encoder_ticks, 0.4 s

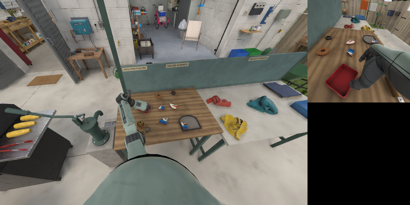R joints -19 35 66 -45 -102 126, 728 42 94, 42 -13 -90, -31 -95 0, 53, tips 19 7 148, 19 105 150, 8 52 89, -14 48 80. Torso joints 713. Base. Camera 109 -5 842, 67 -5 -74, -7 -100 0
1834,2444,2798,1536,887,3485,53,19,7,148,19,105,150,8,52,89,-14,48,80,713,0,0,2048

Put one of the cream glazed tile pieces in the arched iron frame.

1710,2454,2733,1511,847,3669,53,19,7,148,19,106,150,8,53,89,-14,48,79,713,0,0,2048
